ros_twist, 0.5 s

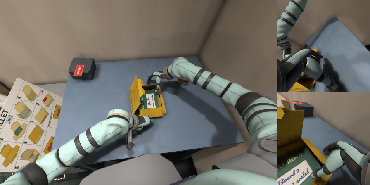R 510 -237 813, -24 40 -89, 97 16 -19, 70, tips 13 -2 105, 18 81 105, 4 81 105. L 303 -122 801, 1 -5 -100, -25 97 -5, 61, tips 13 11 103, 13 -89 104, 5 -37 62. Base. Head -17 50. Camera 114 -25 1389, 54 -19 -82, -29 -96 3

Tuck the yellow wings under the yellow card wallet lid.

right_twist: {linear: {x: -0.001, y: 0.000, z: 0.000}, angular: {x: 0.00, y: 0.00, z: 0.00}}
right_gripper: {position: 0.071}
right_thumb: {thumb_x: 0.000, thumb_y: 0.000, thumb_z: 0.000}
right_index: {index_x: 0.000, index_y: 0.000, index_z: 0.000}
right_middle: {middle_x: 0.000, middle_y: 0.000, middle_z: 0.000}
left_twist: {linear: {x: 0.000, y: 0.000, z: 0.000}, angular: {x: 0.00, y: 0.00, z: 0.00}}
left_gripper: {position: 0.061}
left_thumb: {thumb_x: 0.000, thumb_y: 0.000, thumb_z: 0.000}
left_index: {index_x: 0.000, index_y: 0.000, index_z: 0.000}
left_middle: {middle_x: 0.000, middle_y: 0.000, middle_z: 0.000}
cmd_vel: {linear: {x: 0.000, y: 0.000}, angular: {z: 0.000}}
head: {pan: 0.00, tilt: 0.00}
